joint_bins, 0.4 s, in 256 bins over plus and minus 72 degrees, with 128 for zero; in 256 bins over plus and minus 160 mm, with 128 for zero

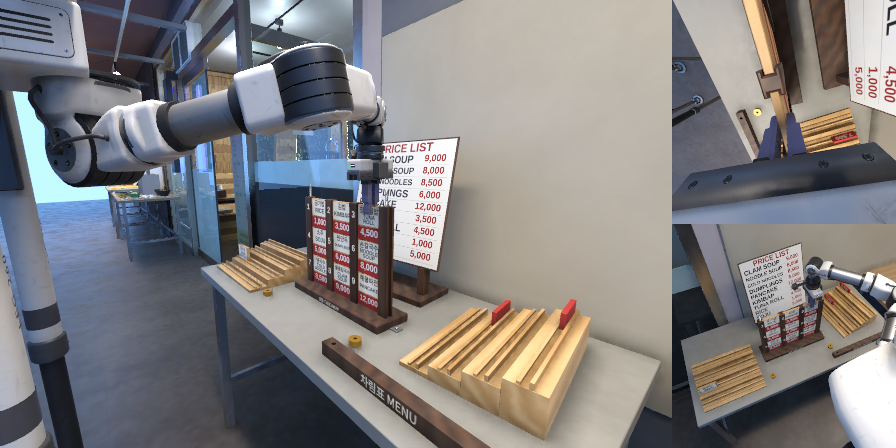R joints 57 100 -86 97 -80 92 -49, 761 -67 283, 1 0 -100, 100 0 1, 9. Torso joints 657. Base. Camera 229 -631 391, 59 79 -18, 80 -60 -1

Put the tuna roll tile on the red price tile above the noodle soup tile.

128 128 128 128 128 128 128 71 128 128 128 128
